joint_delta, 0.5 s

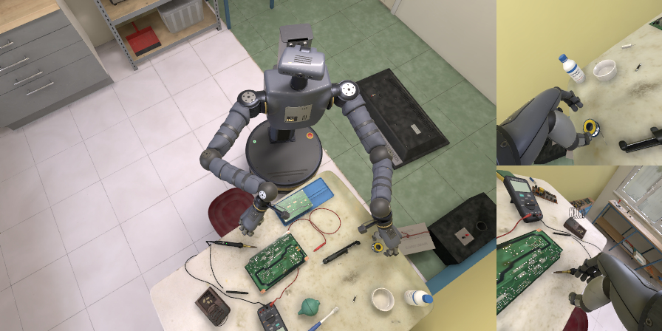R joints 93 38 -73 89 53 -108 89, 629 -259 885, 5 5 -100, 66 -75 0, 31, tips 15 24 125, 21 70 126, 4 70 125, -13 71 122, -27 73 109. L joints 77 21 -46 63 24 -90 52, 749 250 848, 11 1 -99, -86 -50 -9, 51, tips 15 -14 124, 23 -80 125, 7 -80 125, -10 -40 66, -22 -39 60. Torso joints 453. Base. Camera 859 -266 2137, -38 0 -93, 10 99 -4

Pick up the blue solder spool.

R500501500501500500500499t500500499i500500499m500501500r500500500l500500500 L450498494494451507585494t500495500i500504500m500504500r500500500l501500499 B500500500
